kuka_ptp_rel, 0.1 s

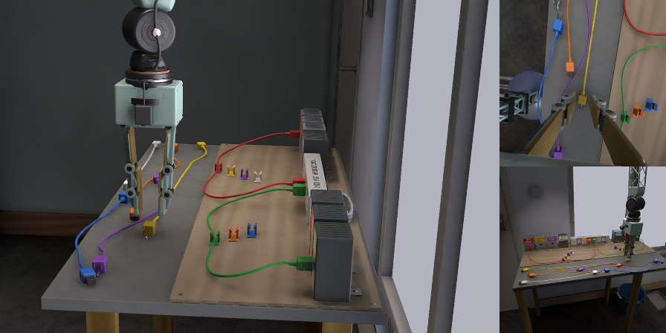R joints -26 45 140 0 -6 117, 474 214 865, 0 0 -100, 100 -1 0, 36. Torso joints 222. Base. Camera 729 -1161 1330, -4 96 -27, 100 5 3

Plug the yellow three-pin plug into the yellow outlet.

PTP_REL {A1 0.01, A2 1.07, A3 -0.18, A4 -0.07, A5 -0.86, A6 0.29}
